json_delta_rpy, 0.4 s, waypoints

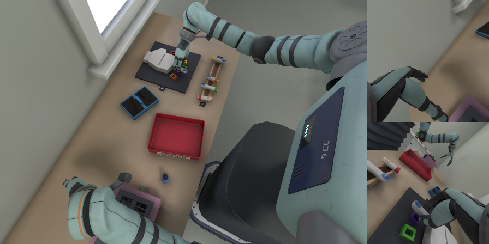R 508 -293 851, 3 15 -99, 6 99 15, 11, tips 13 28 104, 18 52 106, 3 52 106. L 490 268 950, -1 0 -100, -100 0 1, 81, tips 13 10 103, 18 -89 104, 3 -90 105. Base. Camera 268 227 1513, 15 -40 -90, -90 -44 5

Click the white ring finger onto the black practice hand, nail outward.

{"right": {"position": {"x": 0.5, "y": -0.2, "z": -17.5}, "rotation": {"roll": 0.2, "pitch": -0.1, "yaw": 0.0}, "grip": 0.00, "thumb": {"thumb_x": 1.9, "thumb_y": 16.9, "thumb_z": -6.0}, "index": {"index_x": -0.9, "index_y": -11.7, "index_z": -4.0}, "middle": {"middle_x": 1.0, "middle_y": -7.0, "middle_z": -4.0}}, "left": {"position": {"x": -0.2, "y": 0.0, "z": 0.3}, "rotation": {"roll": -0.1, "pitch": -0.2, "yaw": 0.0}}, "base": {"forward": -0.1, "left": -0.1, "turn_left": 0.0}}
